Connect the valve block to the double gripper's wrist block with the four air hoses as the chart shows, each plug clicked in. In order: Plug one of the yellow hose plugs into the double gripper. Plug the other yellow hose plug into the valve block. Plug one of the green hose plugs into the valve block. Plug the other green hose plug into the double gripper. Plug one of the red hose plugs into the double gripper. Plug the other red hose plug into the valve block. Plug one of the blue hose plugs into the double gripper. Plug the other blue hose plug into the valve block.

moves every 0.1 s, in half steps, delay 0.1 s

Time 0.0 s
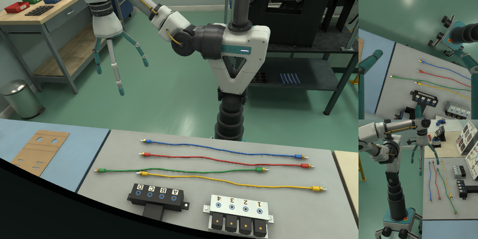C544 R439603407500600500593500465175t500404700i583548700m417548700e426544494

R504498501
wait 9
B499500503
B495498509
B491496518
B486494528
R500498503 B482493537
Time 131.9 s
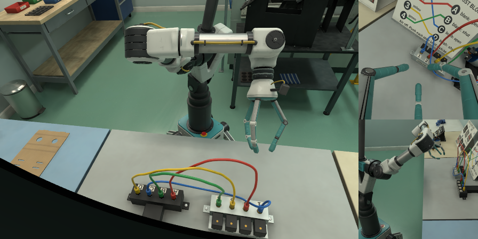C544 R545638350492575434401500512050t500469700i527516700m473516700e463573402

done
